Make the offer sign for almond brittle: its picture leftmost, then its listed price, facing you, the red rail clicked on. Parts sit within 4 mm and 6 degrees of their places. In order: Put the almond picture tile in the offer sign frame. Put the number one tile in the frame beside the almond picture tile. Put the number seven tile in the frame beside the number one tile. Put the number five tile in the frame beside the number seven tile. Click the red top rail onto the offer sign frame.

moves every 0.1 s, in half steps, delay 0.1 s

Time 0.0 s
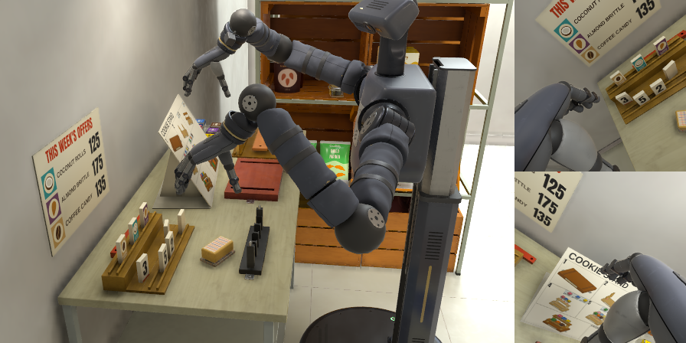C524 R465606609500600500401500513096t515488623i521606624m504606625r487607622l472604602e517588676 L476626498500600500599500487096t515512623i521394624m504394625r487393622l472396602e550630461

hold
B500500503
B500500512
B500500525
L502500496 B500500538
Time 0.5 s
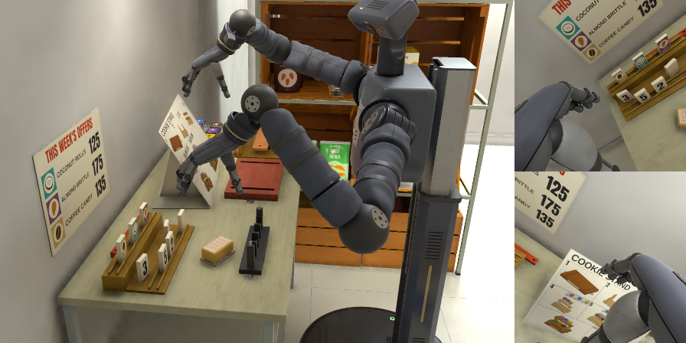C524 R464606604500600500400500509096t515488623i521606624m504606625r487607622l472604602e514588673 L479626494500600500600500491096t515512623i521394624m504394625r487393622l472396602e555630459

R502500494 B500500548
B500500557
B500500564
R500498500 L502500500 B500500570
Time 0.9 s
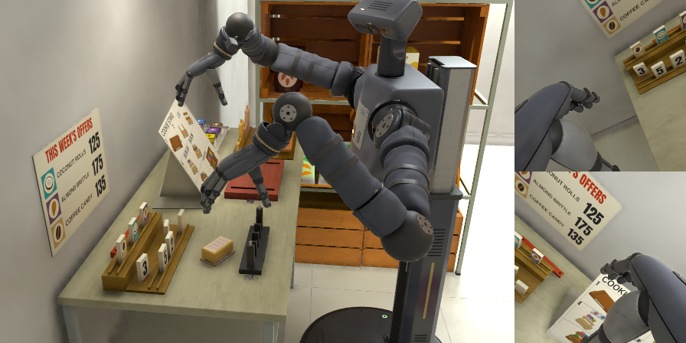C524 R464606580500600500400500492096t515488623i521606624m504606625r487607622l472604602e502588657 L498626474500600500600500508096t515512623i521394624m504394625r487393622l472396602e578630453

R500498498 B500500574
B500500576
L502498500 B500500576
B500500575
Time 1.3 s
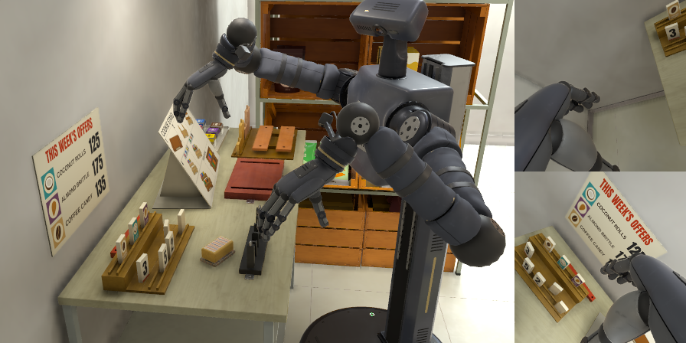C524 R470606549500600500405500470096t515488623i521606624m504606625r487607622l472604602e489587632 L527627453500600500595500530096t515512623i521394624m504394625r487393622l472396602e610630451

B500500571
B500500565
B500500557
B500500547
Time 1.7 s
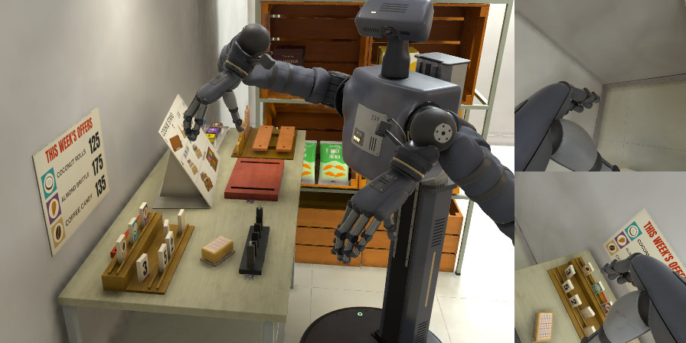C524 R481606523500600500413500451096t515488623i521606624m504606625r487607622l472604602e483587608 L556626441500600500587500549096t515512623i521394624m504394625r487393622l472396602e637630455

R498500504 L498500502 B500500537
B500500526
R498500504 L496498502 B500500514
R498500504 L496498502
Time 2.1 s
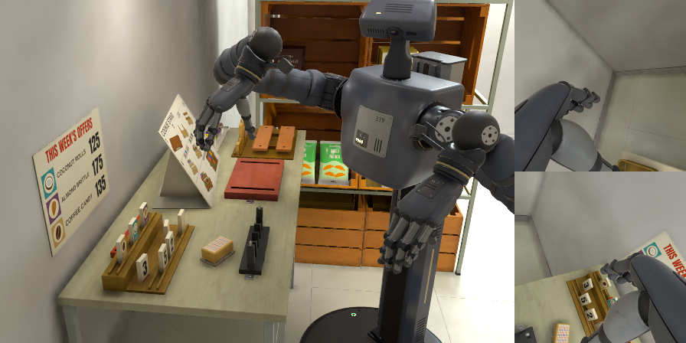C524 R487606513500600500417500444096t515488623i521606624m504606625r487607622l472604602e482587599 L568626438500600500583500556096t515512623i521394624m504394625r487393622l472396602e649630459

hold
hold
L500500500
hold
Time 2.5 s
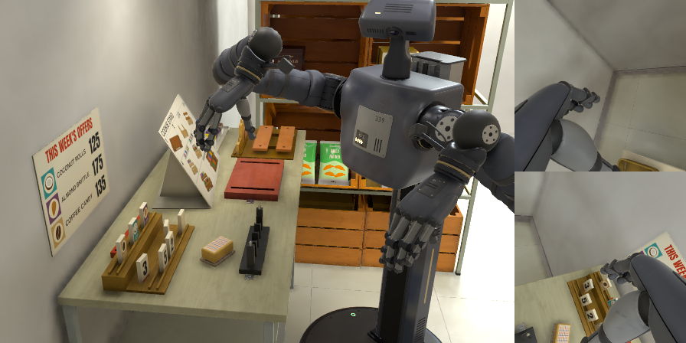C524 R486606514500600500417500444096t515488623i521606624m504606625r487607622l472604602e482588599 L568626438500600500583500556096t515512623i521394624m504394625r487393622l472396602e648630459

hold
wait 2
Rr500499500
Ri501500500m501500500r500480501l501492504
Ri502500500m502500500r501448487l503463506
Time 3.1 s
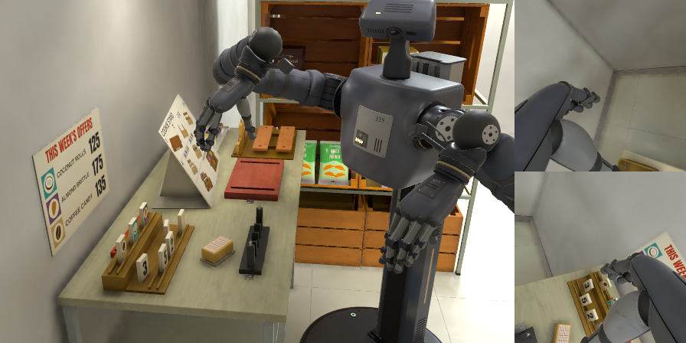C524 R486606514500600500417500444096t515488623i521606624m504606625r487600622l472602603e482588599 L568626438500600500583500556096t515512623i521394624m504394625r487393622l472396602e648630459

Ri502500500r502438457l507439486
Rr502461448l506448460
Rr502488463l504476456
Rr501499488l501496475
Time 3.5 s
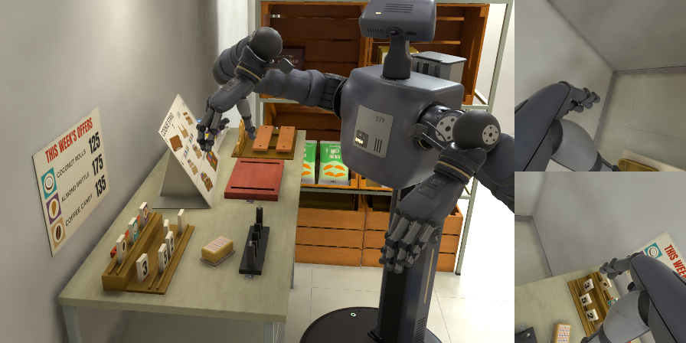C524 R486606514500600500417500444096t515488623i523606624m506606625r490540571l479538571e482588599 L568626438500600500583500556096t515512623i521394624m504394625r487393622l472396602e648630459

Rr500500498
R496502502t500504501i500493501m500496500r500500497l500501495
R482514512500506498500t500512501i500485501m500488500
R464528525500512496500i500486500m500488500
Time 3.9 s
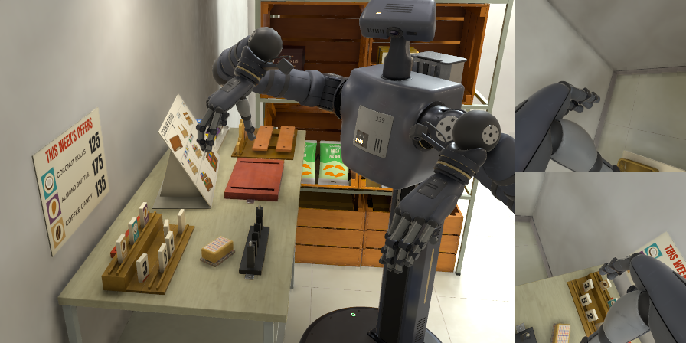C524 R485607515500600500416500445090t515493624i523597626m506601625r490540567l479539560e481588600 L568626438500600500583500556096t515512623i521394624m504394625r487393622l472396602e648630459

R443542537502518494500t500513500i501489500m500488500
R429554545502522492500t500512500i501488500m500488500
R423558547502524490500t500513500i500487500m500488500
R423560549502524492500t500513500i500488500m500488500
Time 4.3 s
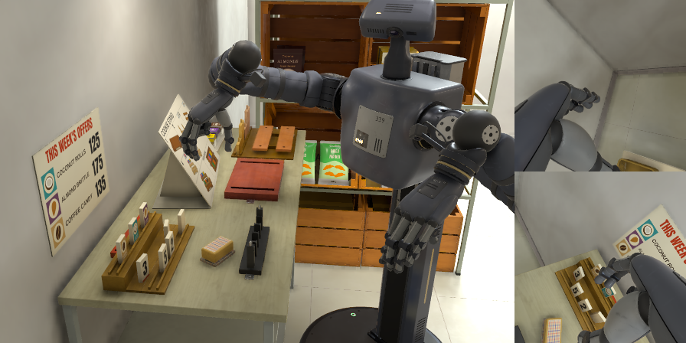C524 R471618524507600501409506459058t515509624i524580625m506585625r490540566l479539560e477595609 L568626438500600500583500556096t515512623i521394624m504394625r487393622l472396602e648630459

R423560549502524492500t500511500i500488500m501488500
R423558549502524492500t500510500i500490500m501488500
R423558549502524492500t500509500i500495500m500489500
R423560549502524492500t500504500i500497500m500495500
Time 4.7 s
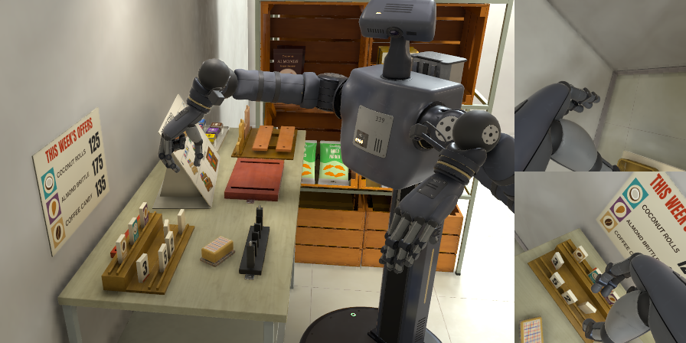C524 R454631534513599500404513476031t515523624i524567625m507569626r490540566l479539560e474602618 L568626438500600500583500556096t515512623i521394624m504394625r487393622l472396602e648630459

R423560549502524492500t500503500m500497500
R423558549504524492500t500500499
R423558549502524492500t500506499i499496499m500496499r500500499l500500499
R425558547502524492500t500502500i499500500m500499500r500501500l501500500
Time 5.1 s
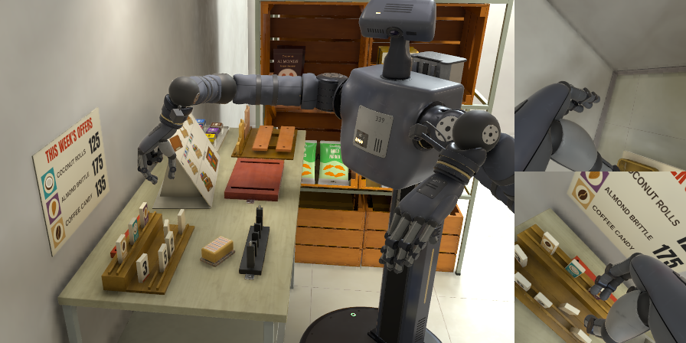C524 R437644545520598499402520495024t515526624i524565625m507566625r490540566l479539559e473608624 L568626438500600500583500556096t515512623i521394624m504394625r487393622l472396602e648630459

R429562545502524494500t500504499i500498499m500498499r500500499
R439560539502520494500t500499500i501502500m500502500r500500501l500500501
R462554525502512496500
R484544510t500499501i500502501
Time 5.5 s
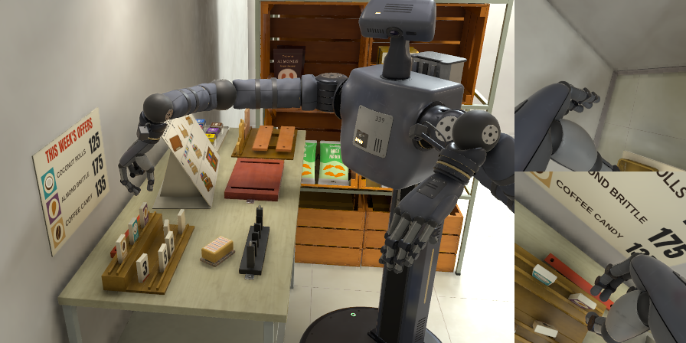C524 R424657553525597497404525509023t515528624i524566625m507566625r490540566l479539560e473613624 L568626438500600500583500556096t515512623i521394624m504394625r487393622l472396602e648630459

R496526502500502502500
hold
hold
hold
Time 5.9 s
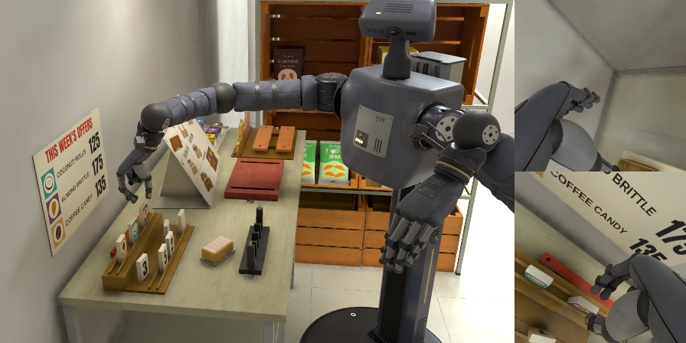C524 R424660553524597497403524510024t515528624i524566626m507567625r490540567l479539560e473614624 L568626438500600500583500556096t515512623i521394624m504394625r487393622l472396602e648630459

hold
R504514500502500514500
R508530500502500528500
R508538500505500532500
R506534500504500528500t500504500i500495500m500496500
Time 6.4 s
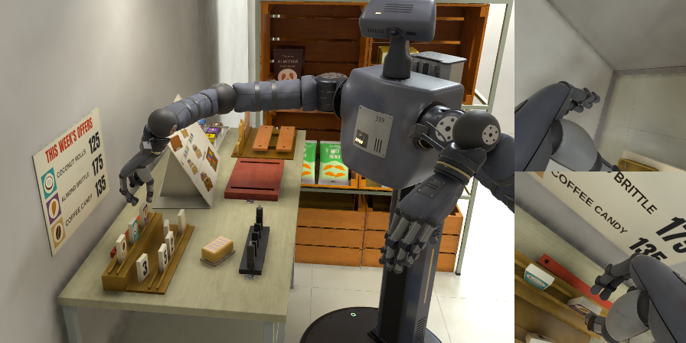C524 R424665553511599498401511510024t515528624i524566626m507567625r490540567l479539560e474617628 L568626438500600500583500556096t515512623i521394624m504394625r487393622l472396602e648630459

R504522498502500518500t500505500i500494500m500490500
R502510498t500505500i500494500m500495500
Rt500504500i500494500m500495500
Rt500504500
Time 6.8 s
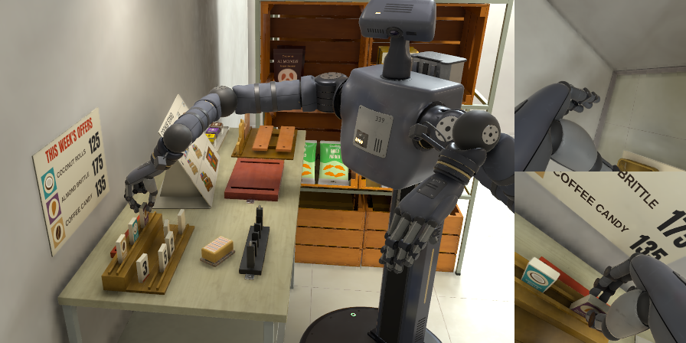C524 R424669553500600500401500510012t515533624i524560626m507560625r490540567l479539560e474618628 L568626438500600500583500556096t515512623i521394624m504394625r487393622l472396602e648630459

Rt499500500i500498499m500499500r500500499
Rt500506498i499497498m500498498r500500498l500500499
Rt501511496i499495498m499495498r500500497l501500497
R500496502t502514495i499494498m499494497r500500497
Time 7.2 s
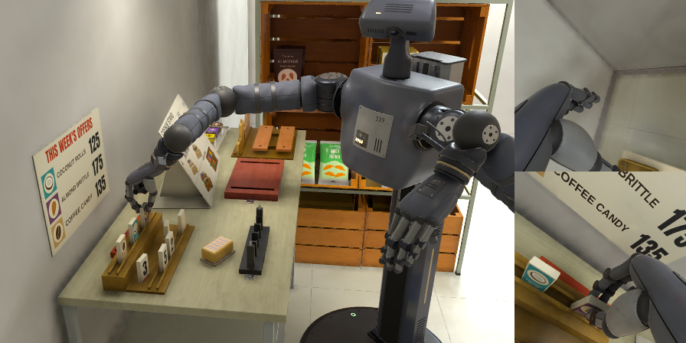C524 R425669553500600500401500510008t515535624i523557625m507558625r490540565l479539559e474618628 L568626438500600500583500556096t515512623i521394624m504394625r487393622l472396602e648630459

R500478502t501512496i499493498r500500497l501500497
R502456500r500500497
R514440494498500500500r500500497l500500498
R532436487r500500497l500500498
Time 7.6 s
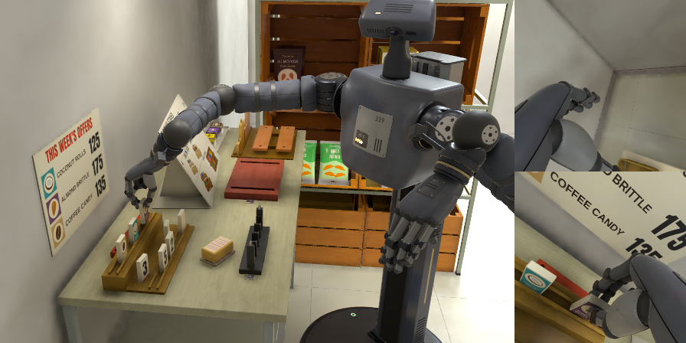C524 R425663553500600500401500510006t515536624i524557625m506558624r491540561l479539556e473615629 L568626438500600500583500556096t515512623i521394624m504394625r487393622l472396602e648630459

R558452479498500500500
R579474469496500500500r500501497l500501498e500500486
R589488463494500500500
R591496462494500500500
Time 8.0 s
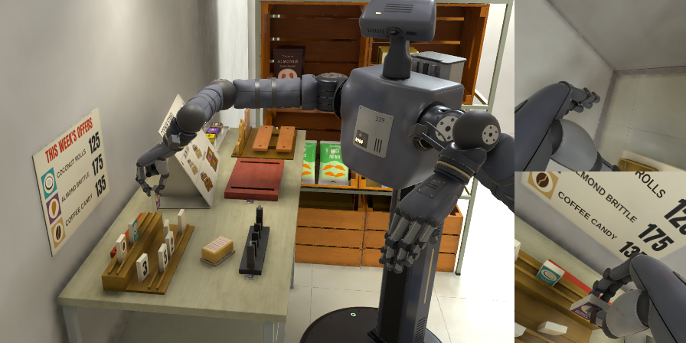C524 R439654548499600497401500510006t515536624i524557625m506557624r491540558l479540553e473614626 L568626438500600500583500556096t515512623i521394624m504394625r487393622l472396602e648630459

R593496462494500500500r499501499l500501498
R593496462494500498500
R593496462496500498500e501480460
R591498462496500500500r500501499l500501499e503454458
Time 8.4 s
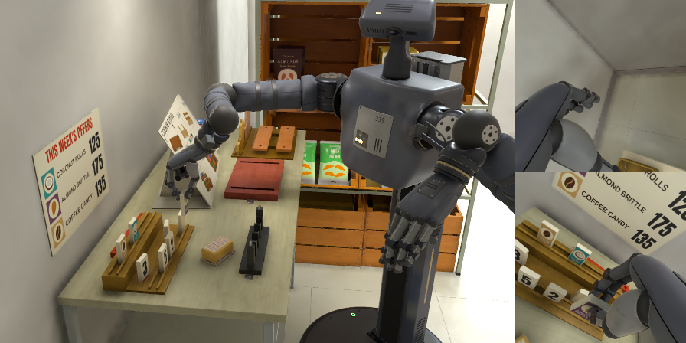C524 R459653539499600492401500510006t515536624i524557625m506557624r490541557l478541551e474613619 L568626438500600500583500556096t515512623i521394624m504394625r487393622l472396602e648630459

R591496462494500500500e507440454
R593496464494500500500e513432448
R591494464496500500500e521432438
R589494463496502500500e527434434
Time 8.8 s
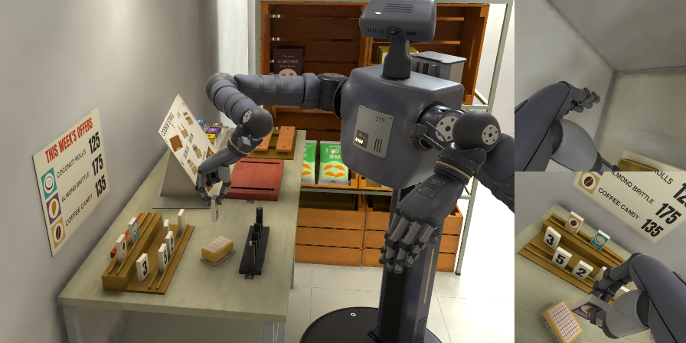C524 R480652531498599488401499510006t515536624i524557625m506557624r490542556l478542551e477599607 L568626438500600500583500556096t515512623i521394624m504394625r487393622l472396602e648630459

R585500465494500498500e527452440
R576506471494500498500e527464446
R548516483e519484462
R522524492
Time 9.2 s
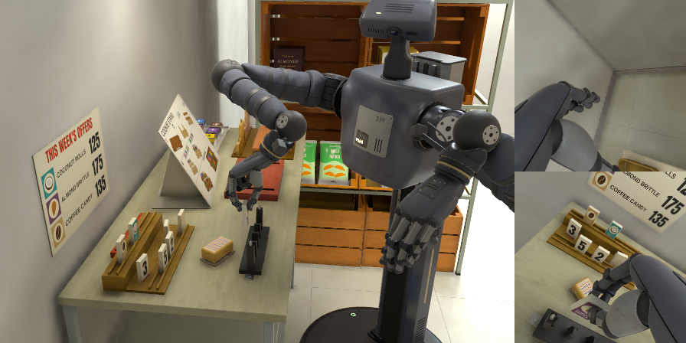C524 R497653524498599484401500511006t515536624i524557625m506557624r490542556l478542551e482590595 L568626438500600500583500556096t515512623i521394624m504394625r487393622l472396602e648630459

R504518498
hold
hold
hold
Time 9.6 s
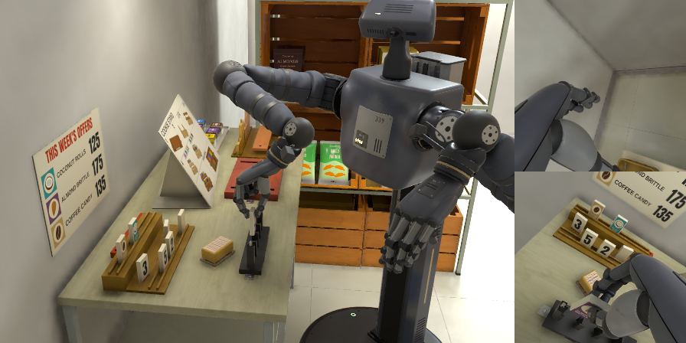C524 R498656523499599484401500511006t515536624i524557625m506557624r490542556l478542551e482592594 L568626438500600500583500556096t515512623i521394624m504394625r487393622l472396602e648630459

R502516500500502504500
R502532498500504506500
R500536498
R500532500
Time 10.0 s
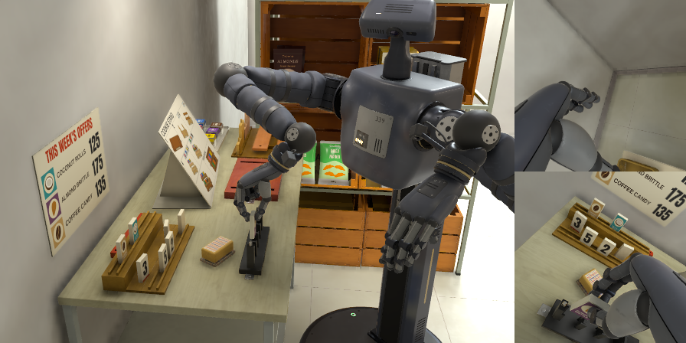C524 R498660523496599484401498513006t515536624i524557625m506557624r490542556l478542551e483594592 L568626438500600500583500556096t515512623i521394624m504394625r487393622l472396602e648630459

R500524502
R500514500
R500508500
R500508500
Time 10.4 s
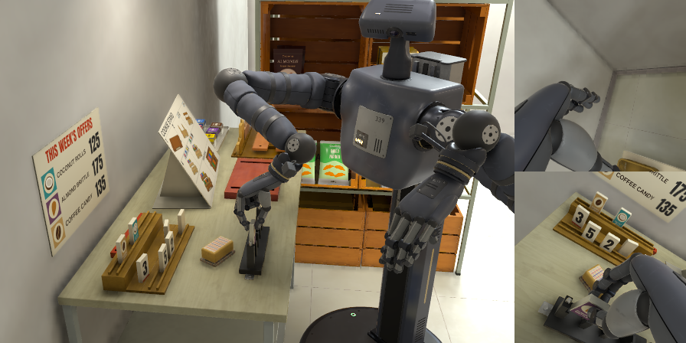C524 R498665523496599484401498513006t515536624i524557625m506557624r490542556l478542551e483597591 L568626438500600500583500556096t515512623i521394624m504394625r487393622l472396602e648630459

R500506502502500500500
R500502504506500500500
R500502498514500500500
R500504492518500498500
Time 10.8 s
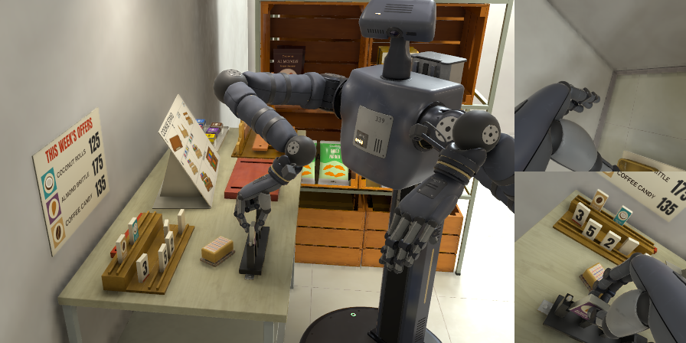C524 R498666524496599488401497513006t515536624i524557625m506558624r490542556l478542551e484597589 L568626438500600500583500556096t515512623i521394624m504394625r487393622l472396602e648630459

R500510490518500498500
R500512490514500498500
R500508494508500500500
hold
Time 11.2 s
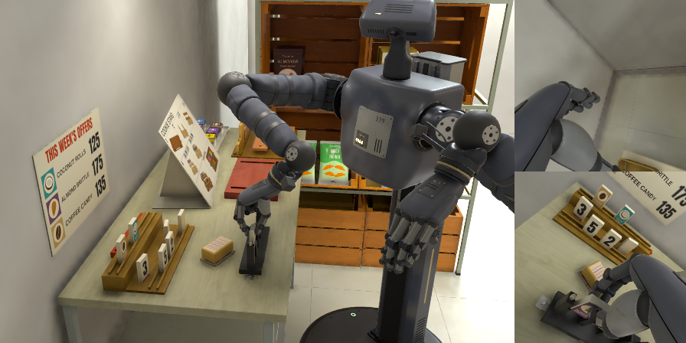C524 R498668522497600499401497512006t515536624i524557625m506558624r490542556l478542551e486598585 L568626438500600500583500556096t515512623i521394624m504394625r487393622l472396602e648630459

hold
R500512500
R498524498
R498530498
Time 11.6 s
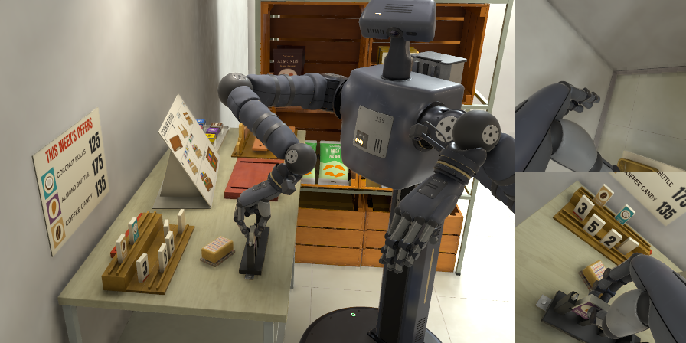C524 R498670521497600500401497512006t515536624i524557625m506557624r490542556l478542551e486599584 L568626438500600500583500556096t515512623i521394624m504394625r487393622l472396602e648630459

R500530500
R500522500
R500512500t501509497i499494498m500496499r500501500
Rt500503499i500498499m500499499
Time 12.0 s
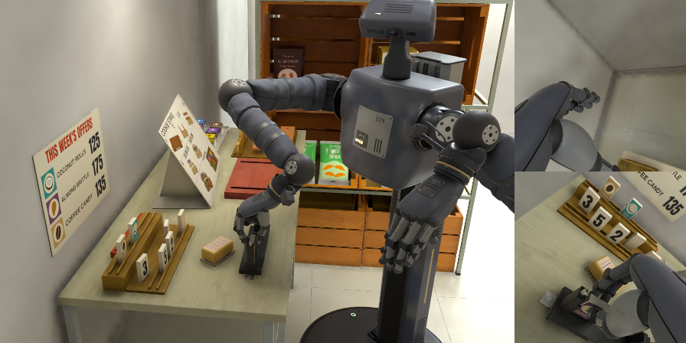C524 R498675521497600500401497512006t515536624i524557625m506558624r490542556l478542551e486602583 L568626438500600500583500556096t515512623i521394624m504394625r487393622l472396602e648630459

R500496500t500499500i500501500m500501500r500499500
R500476500t500498500i500502500m500502500r500499500
R498454502t500497500i500503500m500503500
R482442508500498500500t500496500i500504500m500504500
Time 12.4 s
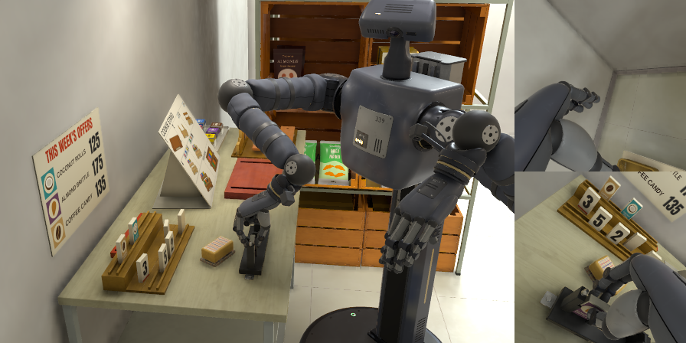C524 R498672521497600500401497512011t515533624i524559625m506560625r490542556l478542551e486599584 L568626438500600500583500556096t515512623i521394624m504394625r487393622l472396602e648630459

R460442519500496498500t500495500i500507500m500505500r500499502l500498504
R432464529500494498500m500505500r500499506l500499503
R411490537500492498500r500499505l501498506
R403502542500490498500l501499503
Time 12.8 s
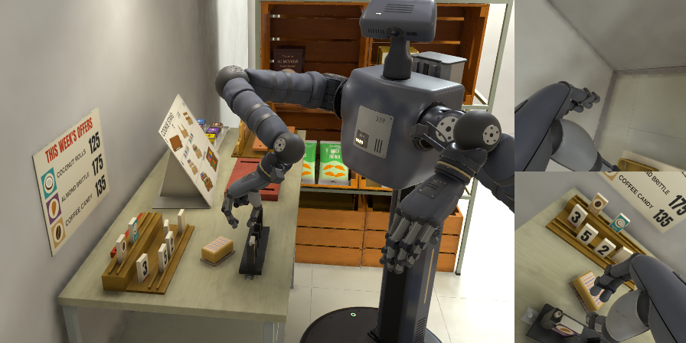C524 R487663526498600500400498509022t515528624i524565625m506565625r490541560l478541554e481594597 L568626438500600500583500556096t515512623i521394624m504394625r487393622l472396602e648630459

R403502542500490500500r500500502l500500503
R403500542500490500500r500500502l500500502
R403500542500490500500r500500502
R403502542500490500500r500500502l500500501
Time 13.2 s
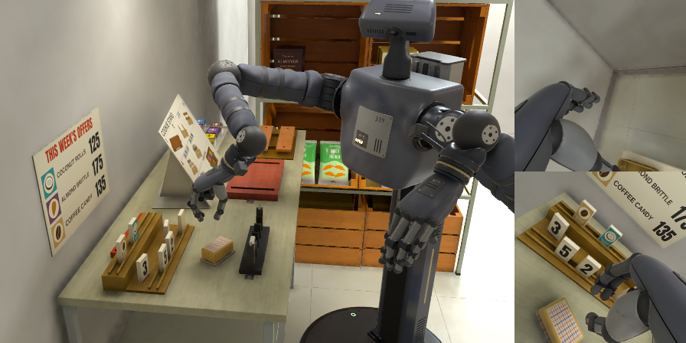C524 R466663535499600500400499501023t515528624i524566625m506566625r490540563l478540558e476595613 L568626438500600500583500556096t515512623i521394624m504394625r487393622l472396602e648630459

R405504542500490500500r500500502l500500501
R413508537500490498500r500500502
R425514533500492500500
R452526521500496500500l501499501
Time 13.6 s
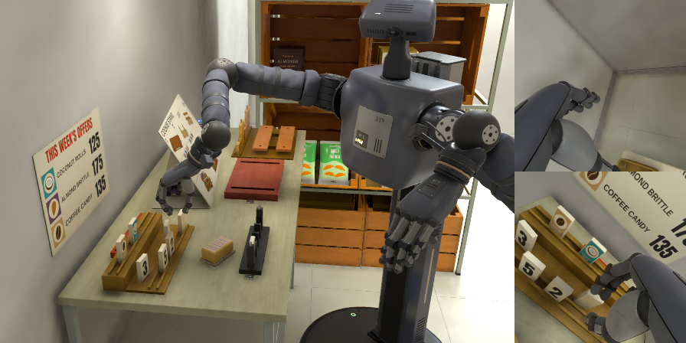C524 R446665543500600500400500493023t515528624i524566625m506566625r490540566l478540559e475597624 L568626438500600500583500556096t515512623i521394624m504394625r487393622l472396602e648630459

R480532508500498500500
R496522500
R500506500
hold
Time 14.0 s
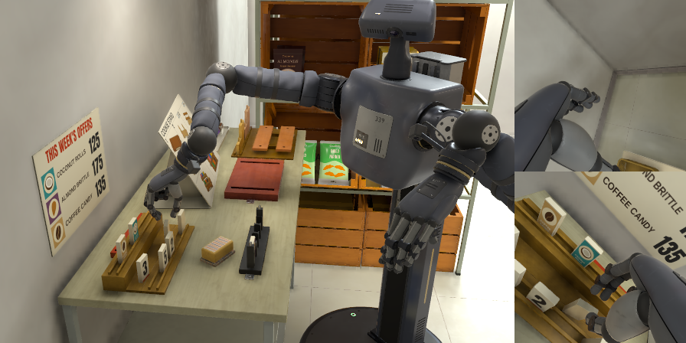C524 R441670545500600500400500492023t515528624i524566625m506566625r490540566l479539560e474600625 L568626438500600500583500556096t515512623i521394624m504394625r487393622l472396602e648630459

hold
R500514500
R500530500
R500534500
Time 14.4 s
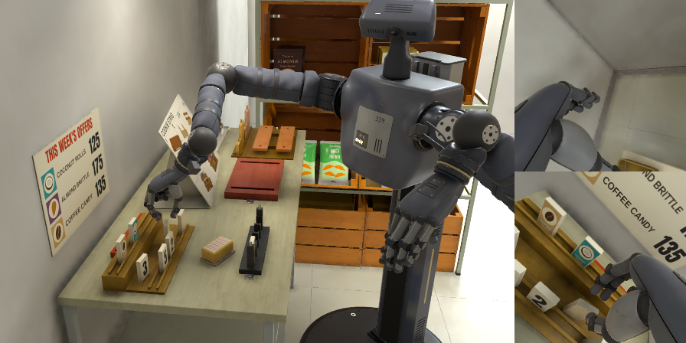C524 R441672545500600500400500492023t515528624i524566625m506566625r490540566l479539560e474601625 L568626438500600500583500556096t515512623i521394624m504394625r487393622l472396602e648630459

R498528500t500502500i500496500m500497500
R500520500t500509500i500495500m500491500
R500510500t500508501i500495500m500494501
Rt500503500i500495500m500496500
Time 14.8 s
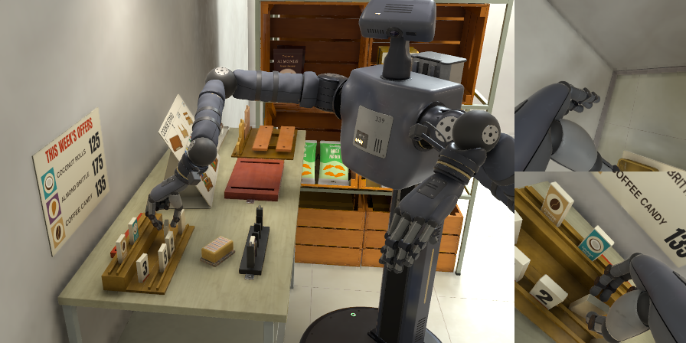C524 R441677545500600500400500492013t515533624i524562625m506561625r490540566l479539560e474603624 L568626438500600500583500556096t515512623i521394624m504394625r487393622l472396602e648630459

Rt500499500i500499500
Rt501504498i499498499m500497499r500500499l500501499
Rt501510497i499496498m500495498r500500497l500500497
Rt501514496i499494498m500493497l501500497
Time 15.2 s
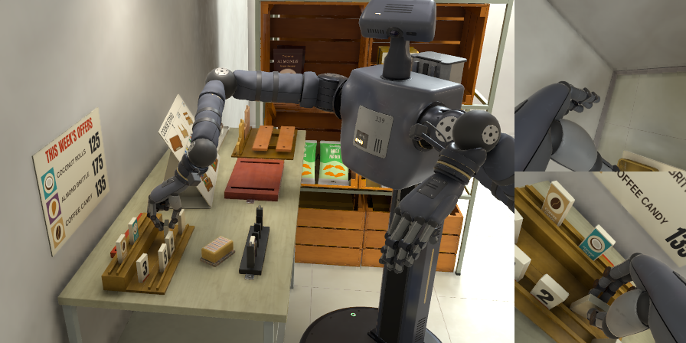C524 R441677545500600500400500492008t515535624i524559625m506558625r490540565l479539559e474603624 L568626438500600500583500556096t515512623i521394624m504394625r487393622l472396602e648630459

R500496500t501512496r500500497l501500497
R500476502r500500497l501501497
R502450500498502500500i499494498
R512428498500508500500r500500497l500500498
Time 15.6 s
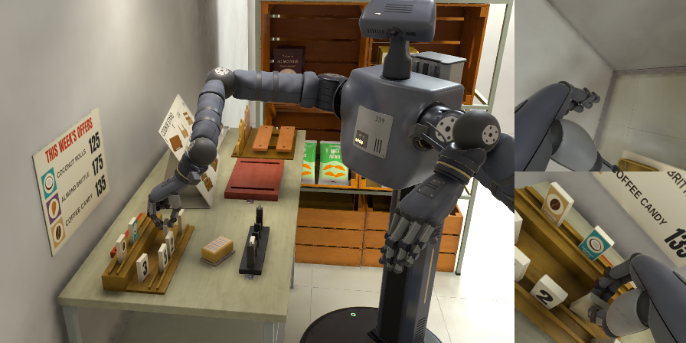C524 R441674545500600500400500492006t515537623i524559625m507558625r491540561l479540555e474601625 L568626438500600500583500556096t515512623i521394624m504394625r487393622l472396602e648630459

R526420496500514500500l500500498e508452492
R544438491500524500500r499500497l500500498e508460478
R560464489502532500500
R566482487502536500500
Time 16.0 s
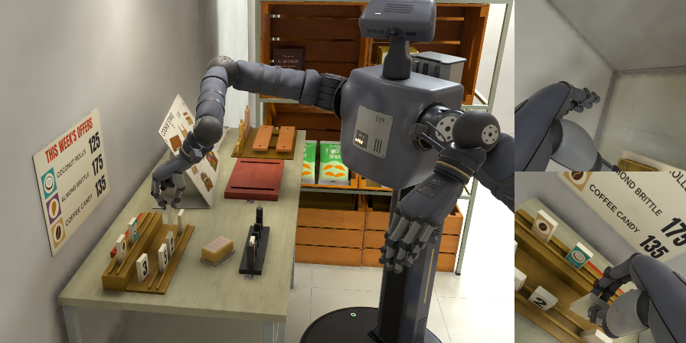C524 R448660544500600500400500506006t515537623i524559625m507558625r490540558l479540553e475593621 L568626438500600500583500556096t515512623i521394624m504394625r487393622l472396602e648630459

R566490487500536500500r500501499l500501499
R566492487500536498500
R566492487500538498500
R566492487500538500500r500501499l500501499e519478442
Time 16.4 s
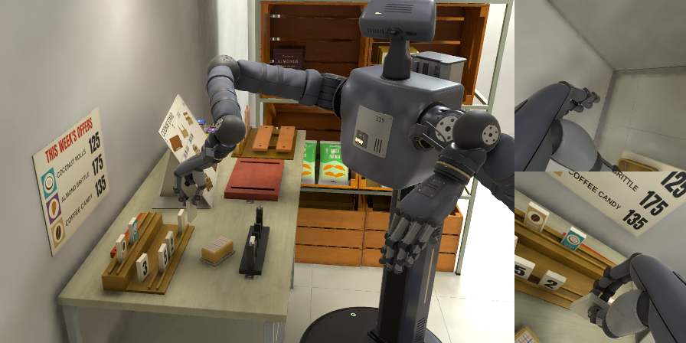C524 R462657541500600499406500533006t515537623i524559625m507558625r490541557l479541552e477592610 L568626438500600500583500556096t515512623i521394624m504394625r487393622l472396602e648630459

R566494487502536500500e527460440
R566492487502536498500e533454439
R566492487500538498500m499493497r500502499e535458443
R566490489500538500500e531474449
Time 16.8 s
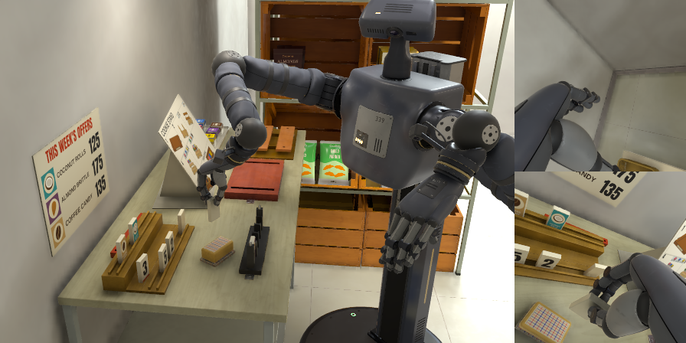C524 R477656538500600500419500558006t515537623i524559625m507558625r490542556l478542551e484583597 L568626438500600500583500556096t515512623i521394624m504394625r487393622l472396602e648630459

R564490489500538500500e525490454
R564492487500536498500e525494456
R564494489500536498500e531484457
R558494489500532500500e529486462
